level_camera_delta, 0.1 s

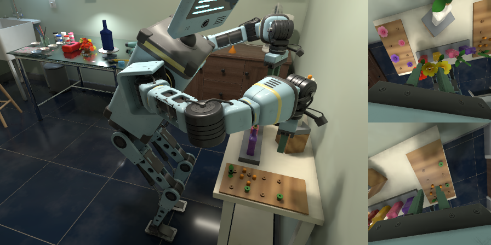R 329 511 644, -1 100 -1, -45 -2 -89, 30. L 379 423 980, 2 100 -2, -70 0 -71, 38. Base. Camera 1479, 0 55 84, 100 -1 0

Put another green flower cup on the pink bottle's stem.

R503547474500492500500 L468511482501505502496
